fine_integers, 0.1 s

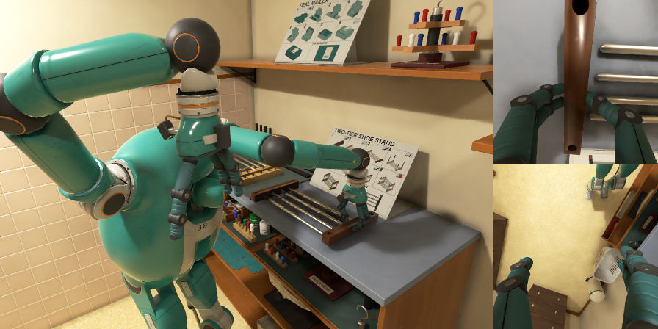R 401 -308 1252, 0 0 -100, -1 100 0, 126, tips 0 -75 146, 12 74 147, -12 74 147. L 509 325 897, 0 -1 -100, -89 46 0, 25, tips 0 21 145, 12 -22 146, -12 -22 146. Base. Camera 679 -652 1485, -48 80 -36, 87 50 -4
40056,-30845,125162,-152,31387,-51,12610,0,-7489,14558,1151,7363,14674,-1151,7364,14674,50906,32531,89736,16236,-26816,106,2550,0,2104,14475,1152,-2156,14641,-1151,-2155,14634,0,0,0

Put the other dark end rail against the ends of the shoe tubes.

40013,-30832,125262,-158,31375,-51,12610,0,-7487,14559,1151,7361,14675,-1152,7361,14675,51117,32433,88236,16282,-26870,192,1082,0,-798,13071,1152,227,13652,-1151,228,13644,0,16,-1
